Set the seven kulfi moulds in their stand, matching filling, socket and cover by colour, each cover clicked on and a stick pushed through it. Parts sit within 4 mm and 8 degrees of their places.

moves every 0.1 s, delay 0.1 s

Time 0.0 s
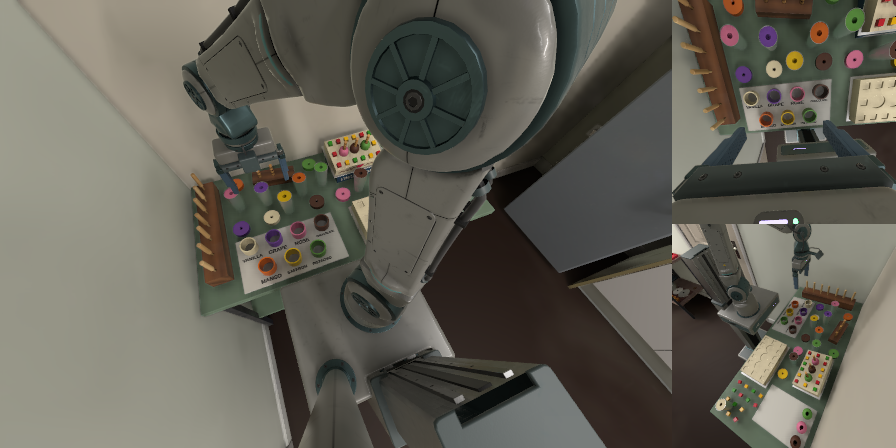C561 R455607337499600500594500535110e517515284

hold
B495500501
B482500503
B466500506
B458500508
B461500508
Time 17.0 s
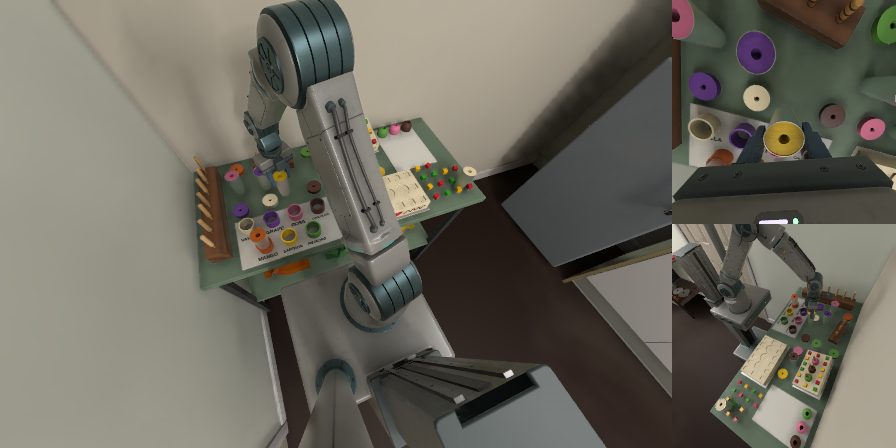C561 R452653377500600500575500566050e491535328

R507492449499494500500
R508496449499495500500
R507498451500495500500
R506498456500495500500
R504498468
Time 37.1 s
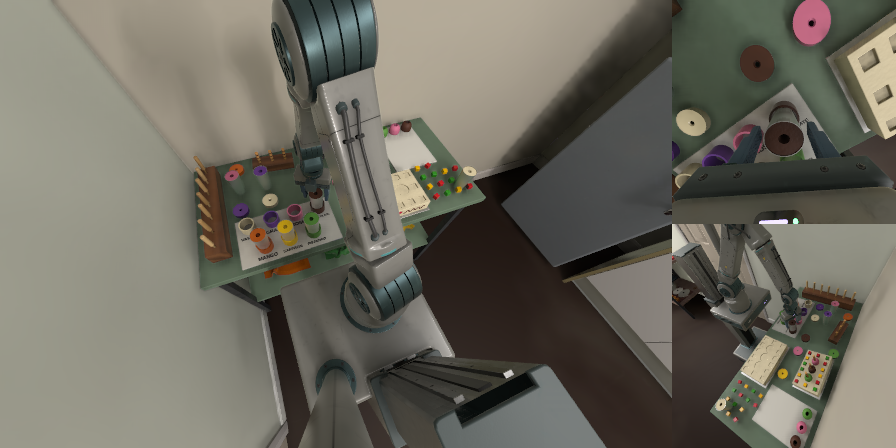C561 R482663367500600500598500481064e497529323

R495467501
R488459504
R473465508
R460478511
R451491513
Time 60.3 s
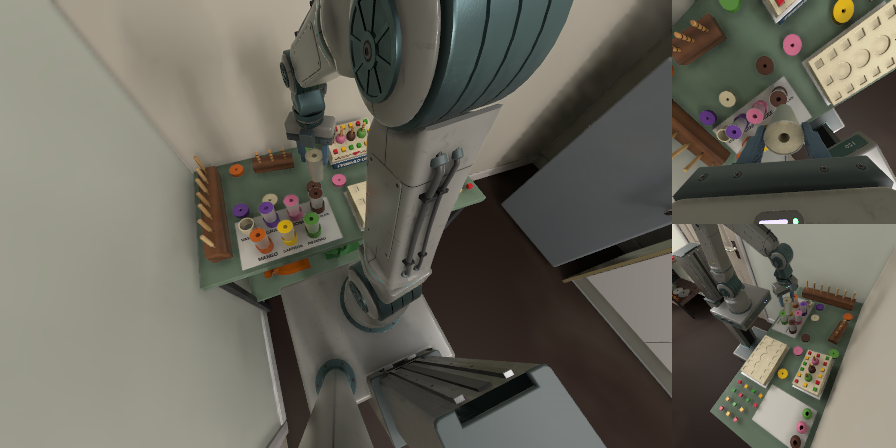C561 R482615363500600500598500480050e516516293

R448485489
R448486489
R447489489
R446495489
R449507489
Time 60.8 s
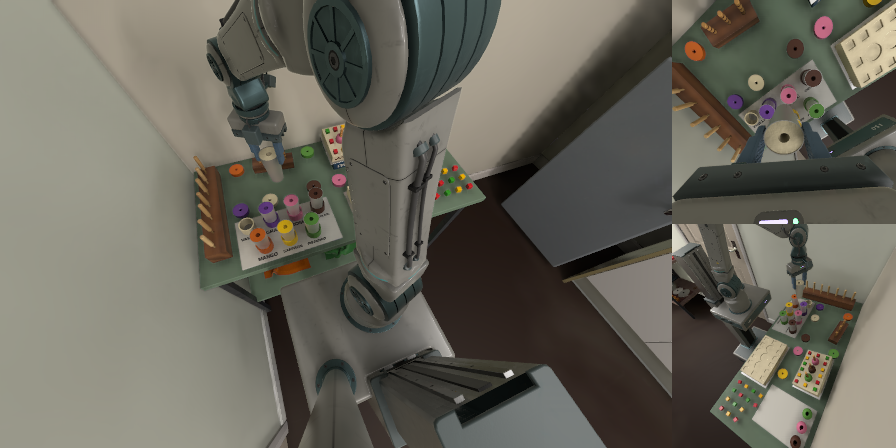C561 R454608357500600500598500480050e508517296

R453520490
R461534492e469512514
R470544494e469513514
R480550495e472514516
R488552497
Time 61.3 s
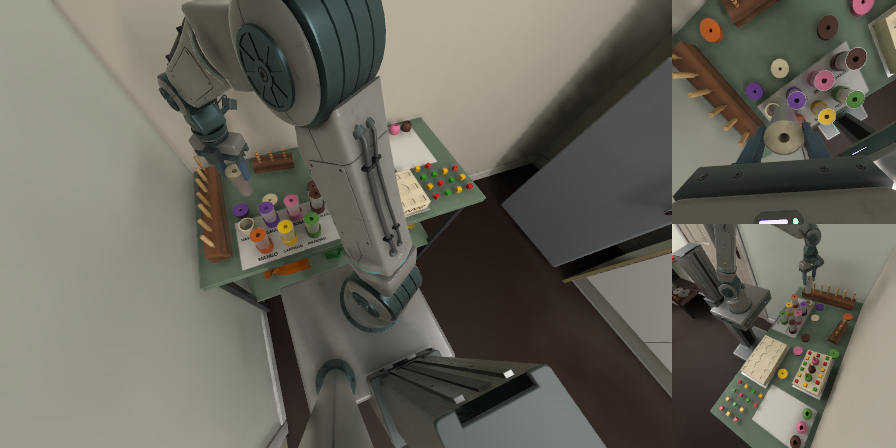C561 R431621353500600499598500480050e493523304

R493552499
R496548500
R499536500
R501521500
R501508500
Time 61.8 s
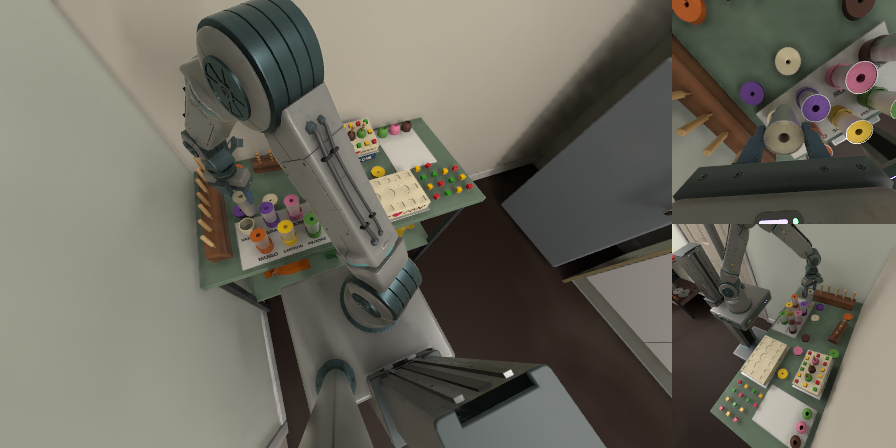C561 R427647352500600499598500480050e481531313

R501502499
hold
hold
hold
R495500494
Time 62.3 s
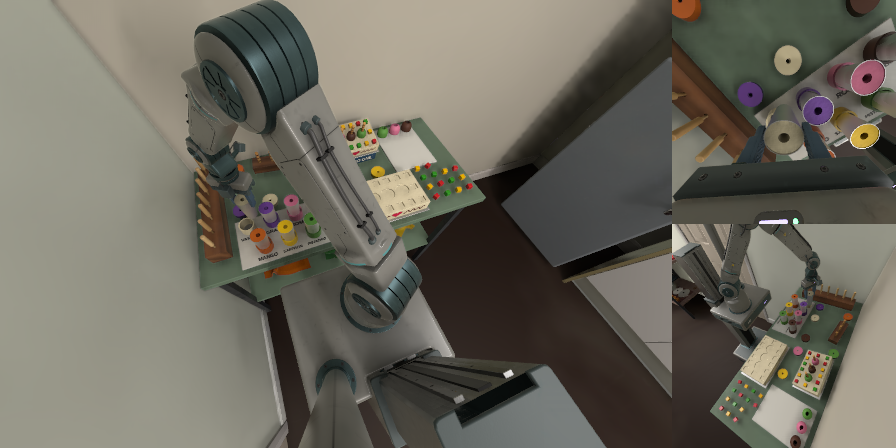C561 R427650352500600500598500480050e480532314

R490502488
R486506483501499500500
R487510484
R492513489
R497515496
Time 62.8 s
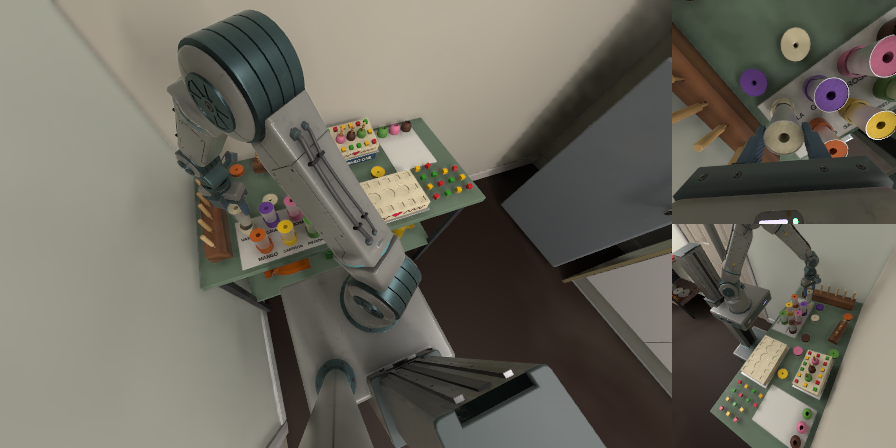C561 R421653345500600501598500481050e477533312

R500520500
R501522500
R501517500
R500508500
hold
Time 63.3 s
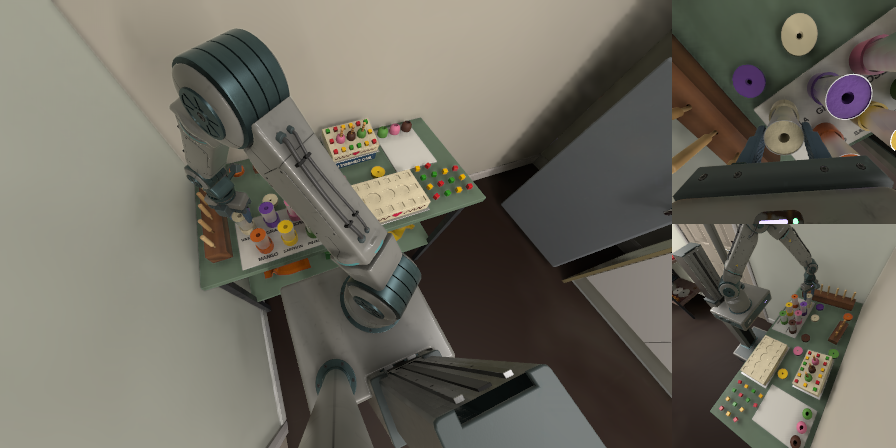C561 R421663345500600500598500481050e472538314

hold
R500502500500500499515
hold
hold
hold
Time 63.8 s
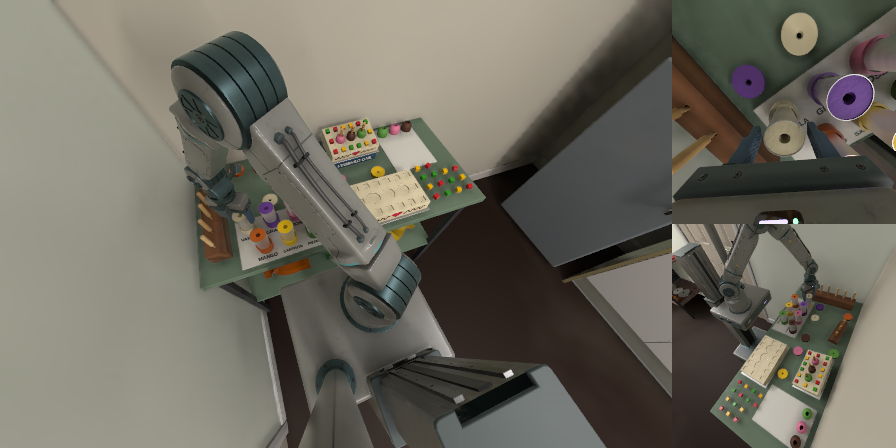C561 R421663345500600500598500481065e471539314

R501494500
R500484500
R499473504500499500510
R496463511502496501500
R491467525504493501500
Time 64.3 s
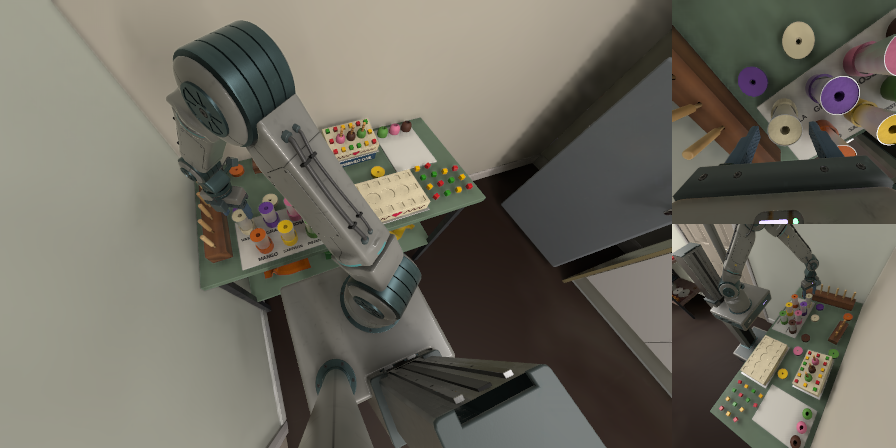C561 R421655346500600501598500482075e474536313

R485482540505491500500
R482501550505490500500
R480512553505489500500
R481516551506489500500
R481519550506490501500
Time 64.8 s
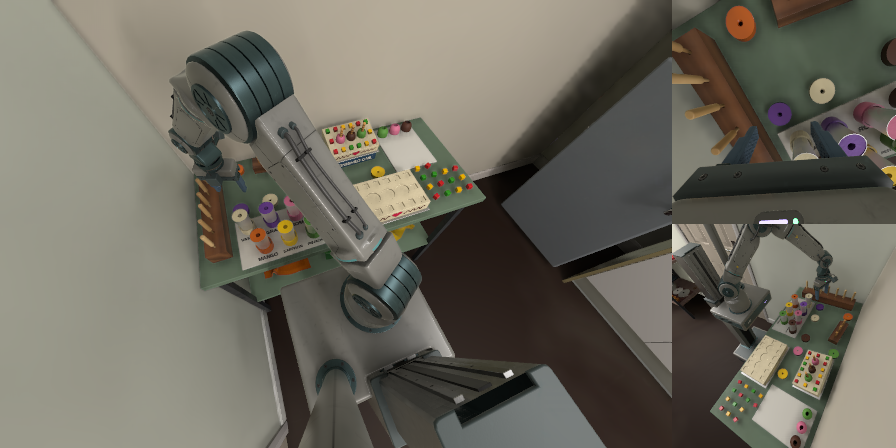C561 R412651368499600510600501500075e472540319

R481522550506490501500
R482522551506490501500
R482522550506490501500
R481522550506490501500
R481521549506490501500
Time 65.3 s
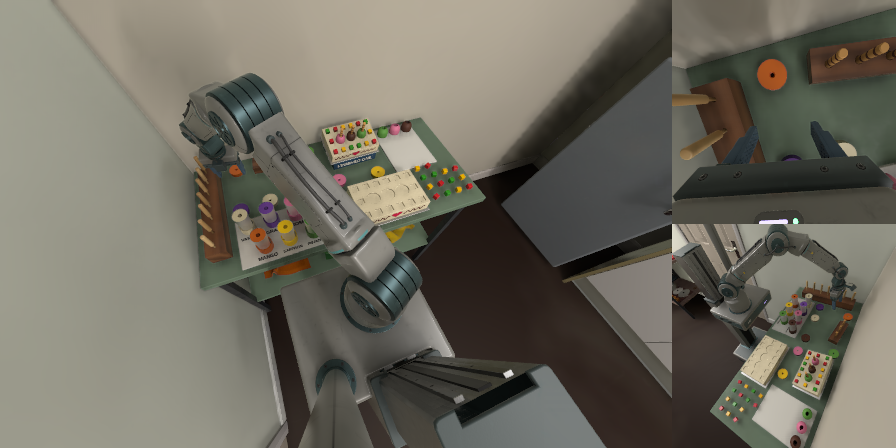C561 R402662395495598519598501518075e464558333

R481520546506490501500
R485517538505492501500
R490512527504494500500
R494506515
R497502506
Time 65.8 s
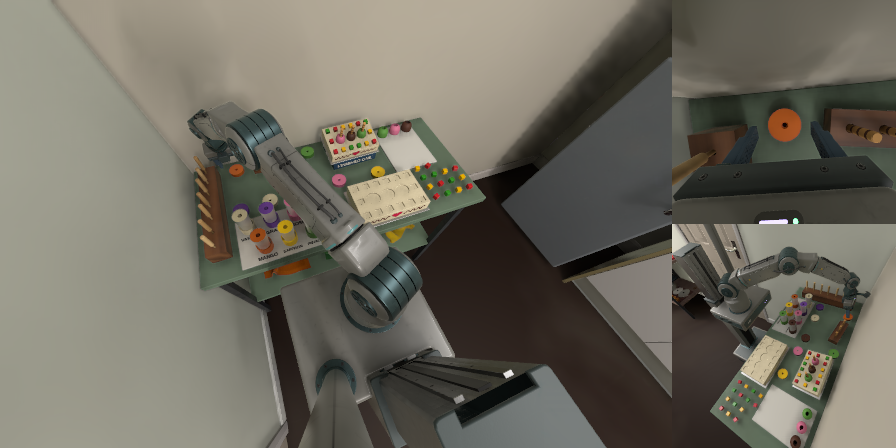C561 R395670414492596526595499532075e460580343

hold
hold
hold
hold
R501508499
R502515498500500501500
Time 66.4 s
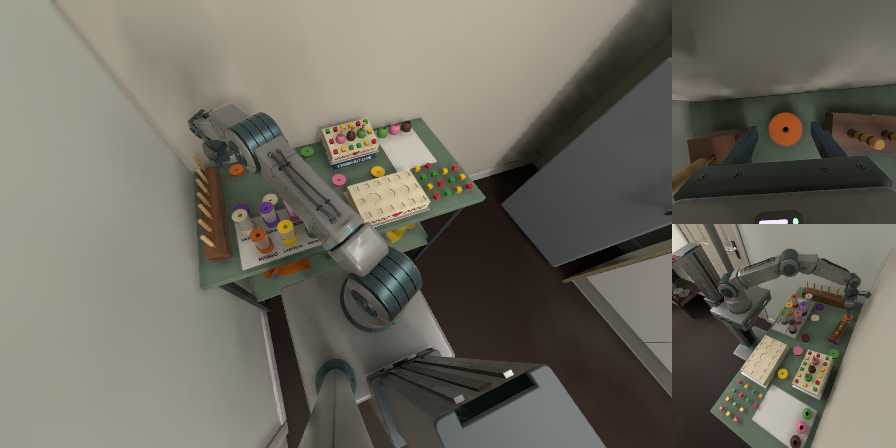C561 R394671415492596526595499532075e459582344

R502521498
R501520499
R500516499
R500510500
hold
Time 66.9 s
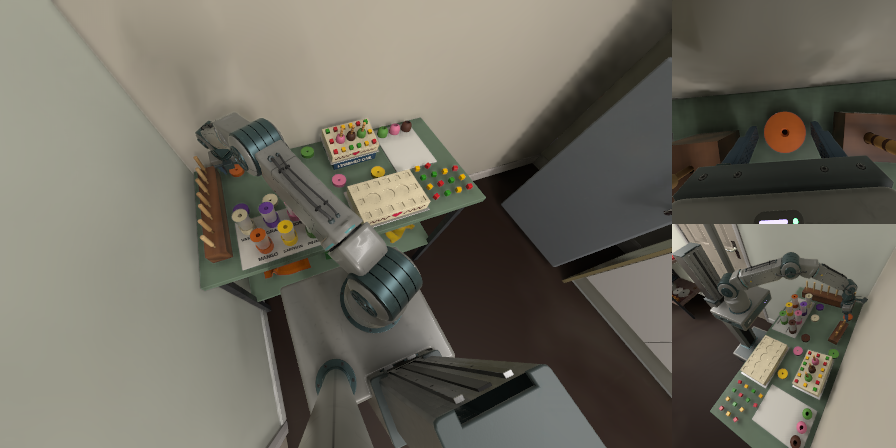C561 R395680415491596526595500532075e459586345

R501501500
R500500500500500500475
hold
R500500500
hold
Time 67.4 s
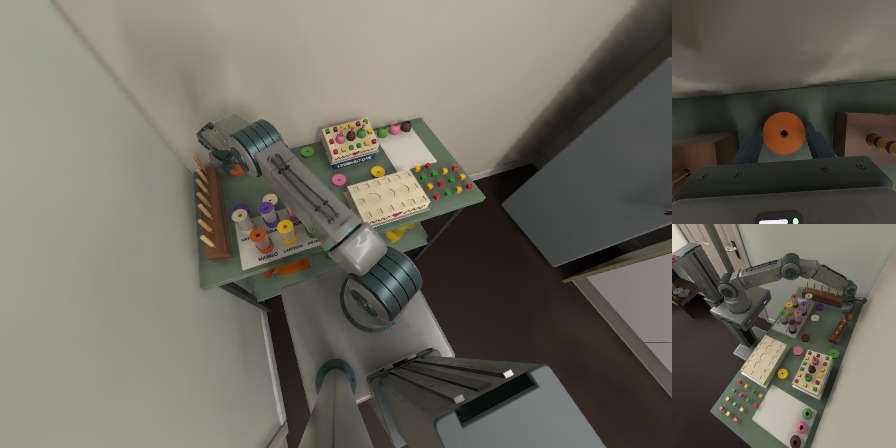C561 R395681415491596526595500532057e458587345

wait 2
R500490500500500500490
R502479498
R506466489499500499500
R512461478498500499500e513455490
R516463467497500499500
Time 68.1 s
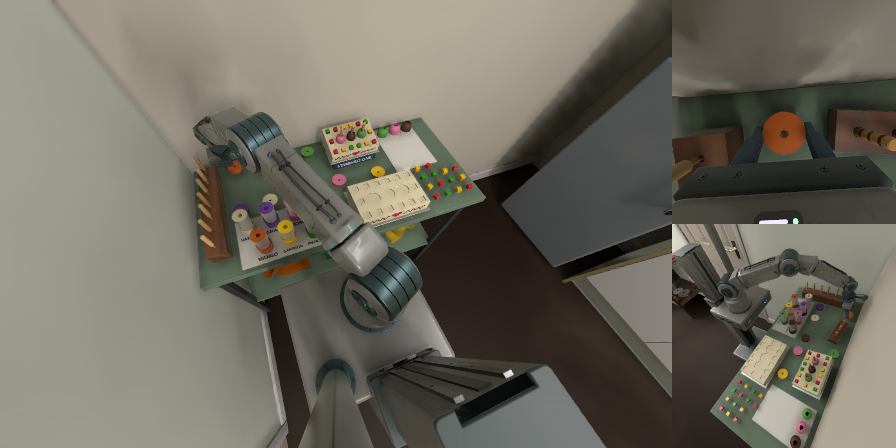C561 R396673413491596526595500532057e460580343

R521470460
R523478455497500498500
R524483453
R524487452497500498500
R524488451
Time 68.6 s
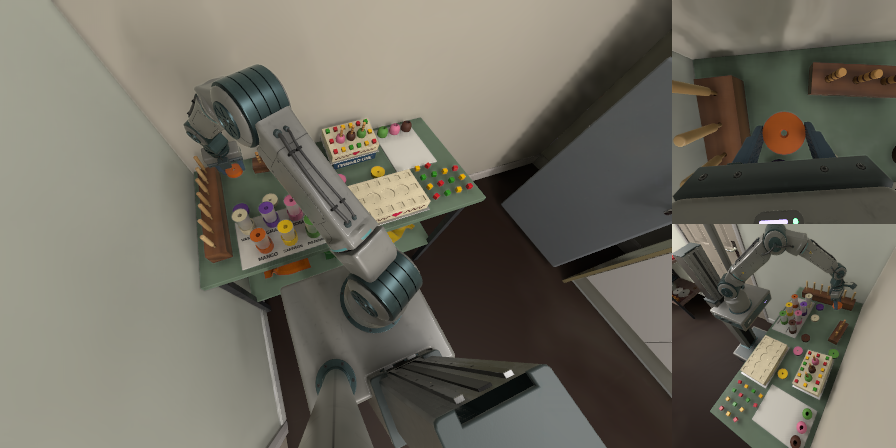C561 R407658392493597522595500532057e468553332

R524489451497500499500
R525490451497500499500
R525490452497500498500
R524490452
R524490451498500499500
